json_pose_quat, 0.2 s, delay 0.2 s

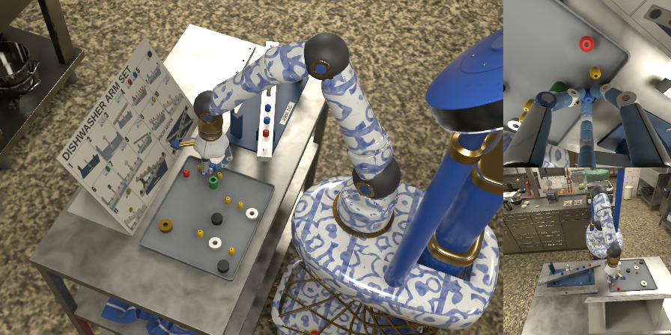R 478 19 30, 0 0 -100, 1 -100 0, 11, tips 0 -12 146, 13 6 147, -14 7 146. Base. Camera 82 837 1360, 18 -53 -83, -93 -37 3
{"arm": {"position": [0.478, 0.019, 0.030], "rotation": [0.001, -1.000, -0.006, 0.002], "gripper": 0.011, "thumb": [0.000, -0.012, 0.146], "index": [0.013, 0.006, 0.147], "middle": [-0.014, 0.007, 0.146]}, "base": [0.000, 0.000, 0.000]}

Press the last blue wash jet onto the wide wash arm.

{"arm": {"position": [0.477, 0.004, 0.093], "rotation": [0.001, -0.999, -0.034, 0.000], "gripper": 0.000, "thumb": [0.000, 0.003, 0.138], "index": [-0.009, -0.005, 0.133], "middle": [0.009, -0.003, 0.133]}}
